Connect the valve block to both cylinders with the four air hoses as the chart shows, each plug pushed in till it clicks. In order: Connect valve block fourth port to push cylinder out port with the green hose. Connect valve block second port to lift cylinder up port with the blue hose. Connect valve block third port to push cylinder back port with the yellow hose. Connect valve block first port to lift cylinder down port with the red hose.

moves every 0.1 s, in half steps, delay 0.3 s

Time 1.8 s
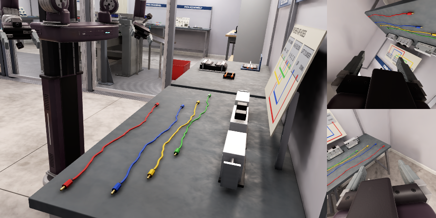C520 R372540508553540425418500443094e351449564 L475537624517529406588539528094e461452679

hold
B502498501
B507493504
R501500498 L501500498 B514485507
B521478511
B528471515
B534465518
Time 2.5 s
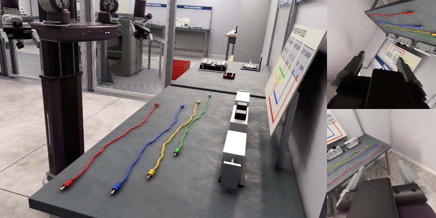C520 R373539507553540425418500442094e351449563 L476537623518529406587539528094e462452677

B540459521
B544455523
B547452525
B549450526
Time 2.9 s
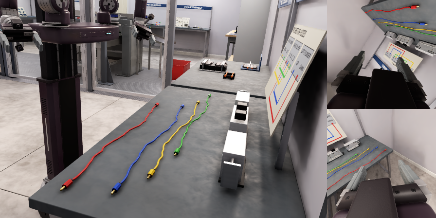C520 R383539488556540428421500439094e358449546 L480537609522529407586539532094e464452665

B550449527
B550449526
B548451525
B546453524
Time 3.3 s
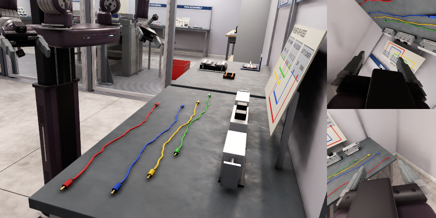C520 R404540457562540433427500432094e375449510 L490537586529529409583539540094e469452638

B542457523
B537462520
B532467517
B526473514
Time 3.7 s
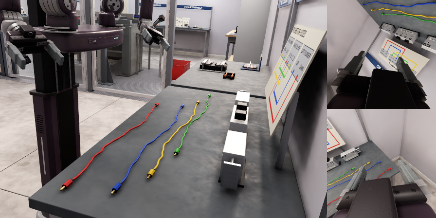C520 R423540432567540437431500427094e390449483 L500538566536530411580539545094e475452617

B519480510
B512488506
hold
hold
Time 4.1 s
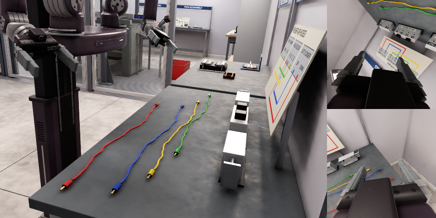C520 R436540417569540440435500424094e400449467 L507538555539530413578539549094e480452605

hold
hold
hold
hold
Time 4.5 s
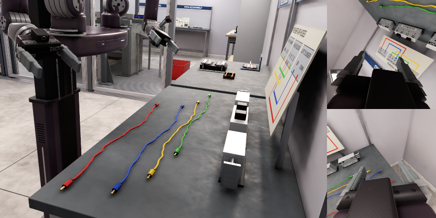C520 R436539417570540440435500424094e402449466 L507537555540529413578539549094e480452604

hold
hold
hold
R503500504500502500500 L508500506499496502500
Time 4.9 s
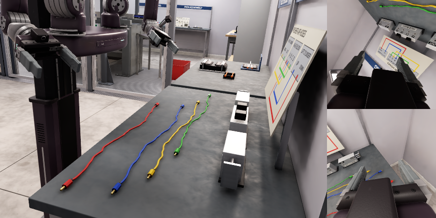C520 R437540416570540440435500424094e402449466 L508537554540530413578539549094e480452604

R507502503502504501495 L519504511497492505495
R518504504502506501500 L535508519494484508500
R525504508502508501492e521498499 L551510527490476511494
R529506509504510500500e524496492 L561512534487470514500
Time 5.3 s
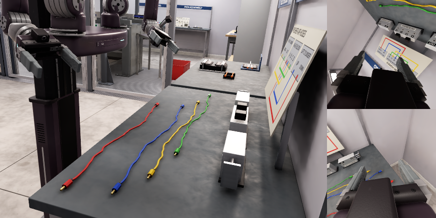C520 R437540417569541440434501425092e402449466 L509538555541529414576541551090e481452604

R531506510504512500495e527496484 L566512538486466515495e512514508
R531508510504512502500e533498491 L565512540484466515500e516522508
R529508509504512502496e538500500 L563510539483466512496e521524508
R531506510503512499500e537502496 L561510540481466511500e522524506
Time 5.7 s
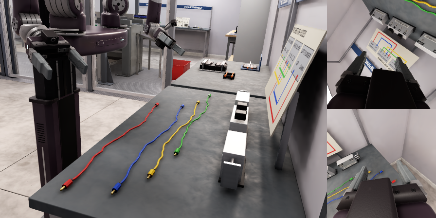C520 R442541418565542437430502429079e406448465 L519540561553527419563551558079e484455606

R531506510503512499495e539502488 L560510542481466511495e519522502
R529508509504512502500e542502491 L556510540481466511500e517522501
R529508509504512502496e544502501 L554510541480464510496e518520500
R528510511504510500500e547504505 L551510542478466509500e519522498
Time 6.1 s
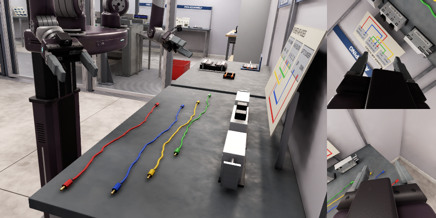C520 R448543420559544432423503436070e413448464 L532542569568523430544564563070e488460608

R528508511504510500496 L548508543478466509496e517520497
R528506511503510499500 L546508542478466509500e520518496
R528506511502512501496 L543508540479466508496e519518493
R529508509504512502500 L540508541477466507500
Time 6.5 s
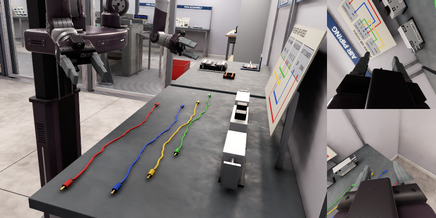C520 R455545422552547429418504443062e425449464 L544545578583518447522577560062e493466608

R527508508504510500496 L537506542476468504496
R526508510504510500500 L536508541476468504500
R525510512504510500496 L534508541476468504496
R526510510502510501500 L530508539475468506500
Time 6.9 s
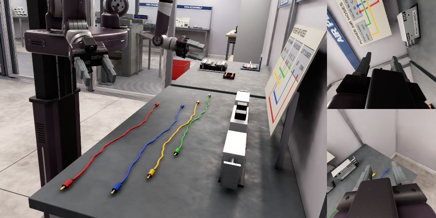C520 R461547424546549426414505450054e435450468 L553547587592515464505587548054e496470607

R526510510502510501496 L530508539476468504496
R525510512504510500500 L528508538476468504500
R525510512504510500496 L524510538475468501496
R525510512504510500500 L522510537473468500500
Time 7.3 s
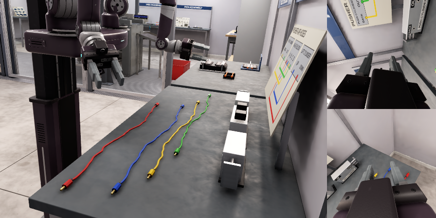C520 R467549426540551423410505457046e443451472 L560549595598513482493595532046e499473604

R523510511504510502497 L520510536473468500497
R523510511504510502500 L519508535473468500500
R523512511504510500500 L517510535473468500500
R525512512504510500500 L515512534473470500500
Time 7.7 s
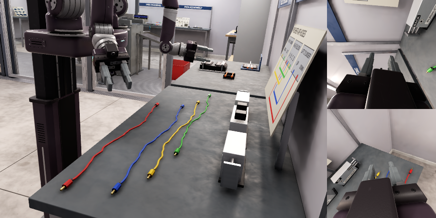C520 R473552429534553422407506464039e450452477 L565551602599512502488599511039e502476601

R523512513504510502497 L513512533474470499497
R522514515504510502500 L511512532474470499500
R523514513503508499500 L510512529474470499500
R524514514504508500500 L509514528474470499500
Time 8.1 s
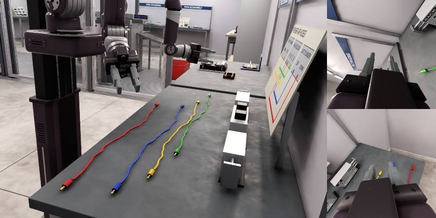C520 R478555431527555421404506472036e457454481 L569554610597514520488599489036e504478597

R523514513504510500500 L508514526473470496500
R524516514504510500500 L508514526473468496500
R523516513504510502500 L506516525473470496500
R523516513504510502500 L504518524472470498500
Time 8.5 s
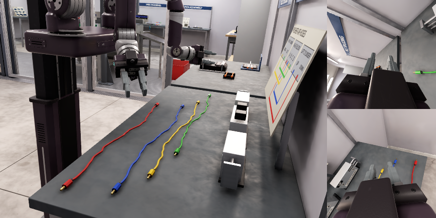C520 R483557434522557421403507477036e461455483 L571557615592517535494596471036e506479594

R522518515504510500500 L502518523473470496500
R522518515504510500500 L501518521473470496500
R524518516504508500500 L500518518474470494500
R521520517504510502500 L499518517472470493500
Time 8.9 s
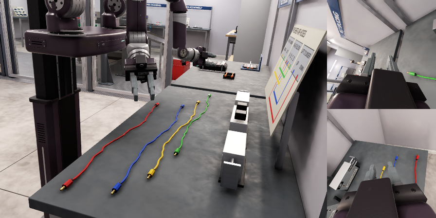C520 R489562437515559421401506486036e468459487 L573561621583523552506587451036e508481590

R522520515504510502500 L498520514472472493500
R522522515504510500500 L498522514474472494500
R523522517504508500500 L498522514475472492500
R523524517504510500500 L497522512475472492500
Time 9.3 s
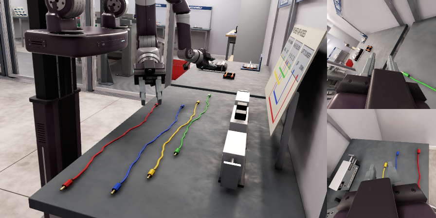C520 R494566440508561422400505494036e473463490 L573566624572531562522575438036e510482588

R520524518506510501500 L495522511475472492500
R520524518506510501500 L494524508475470492500
R523524517504510500500 L495524506473470492500
R523526517504510502500 L496526505474472490500
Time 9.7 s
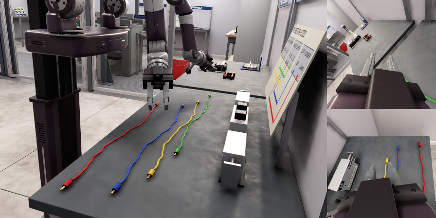C520 R499572444502564423400505501036e478467492 L573571627560539569540561431036e512484587

R522526519504508502500 L494526504476472491500
R522528519506510501500 L492528503476472491500
R522528519506510501500 L494526499477472489500
R521528521506510501500 L492528498477470489500
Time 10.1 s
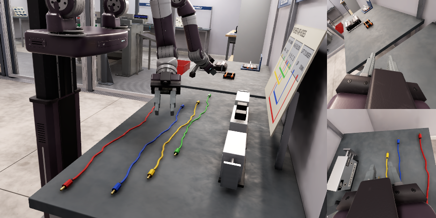C520 R504577448496566425400504509036e483473495 L572577628548549573558545432036e513487587

R521530521504510500500 L495528497477470489500
R523530522504510500500 L493528497476470491500
R523530522506510501500 L492530494476470491500
R521528521506510501500 L493528492477470489500
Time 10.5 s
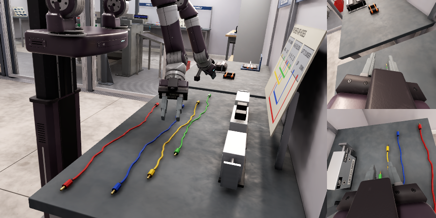C520 R508583452490568428401503515036e486478496 L572583628538557573573530438036e515489587

R519528520506508501500 L495528493477472487500
R517526519504508500500 L495524493478474485500
R514524518504508500500 L495522493483476485500
R510516511504506500500 L495514493487482489500
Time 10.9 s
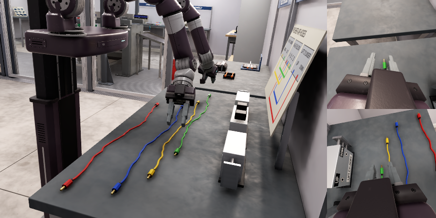C520 R513589456484571431403501523036e489485498 L571590627528566570587514452036e517492587

R505510507 L495508496492490494500
R501504503 L496502498497496496500
hold
hold
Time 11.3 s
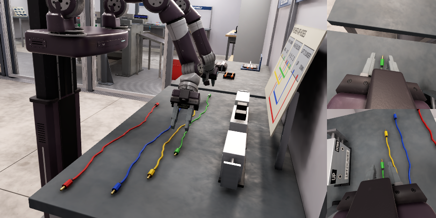C520 R517594460480573434404500528036e491492500 L570594626523572566594501465036e517495588

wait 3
R496498498 L496496498
L495494497
R496496498
R496498498
hold
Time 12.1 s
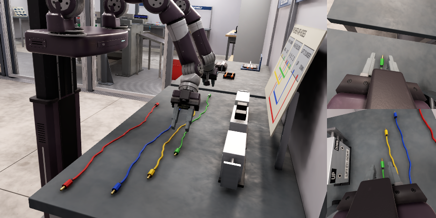C520 R517594460481573434404500528036e491492500 L570594626523572566594500466036e517495588

R497502496 L498502499
R496520489500504500500 L503518499500498500500
R493540481500506500500 L506536496500496500500
R494552480501506498500 L510548494
